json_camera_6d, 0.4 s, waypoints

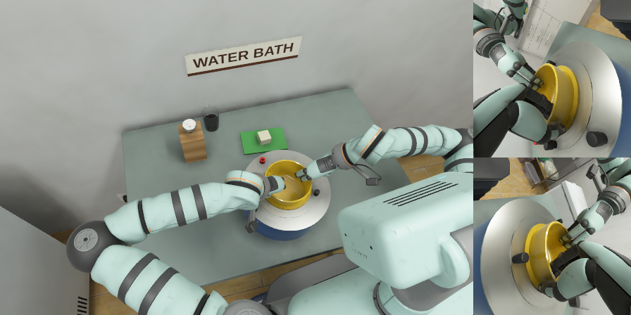R 192 50 827, -11 23 97, -95 25 -17, 11, tips 12 29 104, 16 51 105, 4 52 106. L 78 87 805, -15 24 96, -91 34 -22, 10, tips 12 -30 104, 17 -51 105, 3 -53 105. Base. Camera 870, 1 -52 -85
{"right": {"position": [0.192, 0.050, 0.827], "rotation": [0.279, 0.941, -0.192, -0.954, 0.248, -0.170], "gripper": 0.011, "thumb": [0.012, 0.029, 0.104], "index": [0.016, 0.051, 0.105], "middle": [0.004, 0.052, 0.106]}, "left": {"position": [0.078, 0.087, 0.805], "rotation": [0.381, 0.909, -0.167, -0.913, 0.342, -0.222], "gripper": 0.010, "thumb": [0.012, -0.030, 0.104], "index": [0.017, -0.051, 0.105], "middle": [0.003, -0.053, 0.105]}, "base": [0.000, 0.000, 0.000]}

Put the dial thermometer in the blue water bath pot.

{"right": {"position": [0.193, 0.049, 0.828], "rotation": [0.279, 0.941, -0.191, -0.954, 0.249, -0.170], "gripper": 0.013, "thumb": [0.013, 0.027, 0.104], "index": [0.017, 0.052, 0.105], "middle": [0.004, 0.052, 0.105]}, "left": {"position": [0.080, 0.087, 0.805], "rotation": [0.381, 0.909, -0.167, -0.913, 0.342, -0.222], "gripper": 0.013, "thumb": [0.012, -0.028, 0.104], "index": [0.017, -0.052, 0.105], "middle": [0.003, -0.052, 0.105]}, "base": [0.000, 0.000, 0.000]}
